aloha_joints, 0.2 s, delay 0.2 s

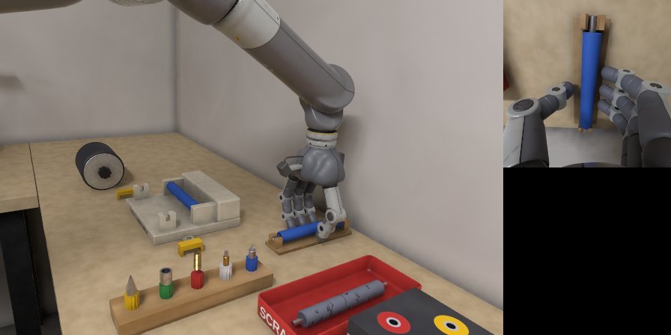R joints 52 70 1 50 -21 70 -105, 516 -579 835, 0 0 -100, 82 57 0, 39, tips 0 -32 176, 30 30 178, 0 30 178, -30 30 178. Torso joints 800. Base. Camera -195 -474 1175, 95 4 -30, 6 -100 5
[0.913, 1.229, 0.023, 0.875, -0.359, 1.217, -1.837, 0.26, 0.000, -0.032, 0.176, 0.030, 0.030, 0.178, 0.000, 0.030, 0.178, -0.030, 0.030, 0.178, 0.800, 0.000, 0.000, 0.000]

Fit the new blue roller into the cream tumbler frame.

[0.913, 1.229, 0.023, 0.876, -0.359, 1.217, -1.837, 0.16, 0.000, -0.025, 0.176, 0.030, 0.020, 0.178, 0.000, 0.021, 0.178, -0.030, 0.022, 0.178, 0.800, 0.000, 0.000, 0.000]
